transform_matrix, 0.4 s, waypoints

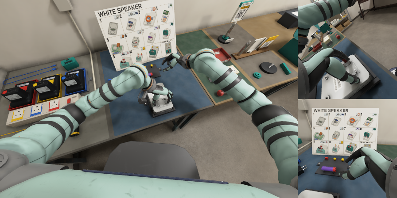R 561 -40 101, -10 69 -72, 99 15 0, 19, tips 13 17 104, 13 62 106, 5 36 62. L 374 -34 55, -20 -7 -98, -34 94 0, 62, tips 13 -3 106, 18 -71 106, 3 -84 105. Base. Head 4 54. Camera 134 5 539, 47 4 -88, 7 -100 -1
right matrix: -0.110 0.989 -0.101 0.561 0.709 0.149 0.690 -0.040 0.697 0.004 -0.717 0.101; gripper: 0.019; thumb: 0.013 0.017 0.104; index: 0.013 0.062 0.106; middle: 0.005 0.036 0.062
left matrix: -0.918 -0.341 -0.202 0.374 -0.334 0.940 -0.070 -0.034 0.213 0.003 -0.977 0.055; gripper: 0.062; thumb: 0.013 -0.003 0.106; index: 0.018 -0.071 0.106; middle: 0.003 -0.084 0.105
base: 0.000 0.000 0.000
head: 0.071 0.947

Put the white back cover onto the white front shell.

right matrix: -0.109 0.989 -0.101 0.561 0.709 0.149 0.689 -0.040 0.696 0.004 -0.718 0.101; gripper: 0.020; thumb: 0.013 0.018 0.104; index: 0.012 0.062 0.105
left matrix: -0.918 -0.341 -0.202 0.372 -0.334 0.940 -0.069 -0.035 0.213 0.004 -0.977 0.055; gripper: 0.066; thumb: 0.013 0.000 0.105; index: 0.018 -0.074 0.106; middle: 0.003 -0.086 0.105
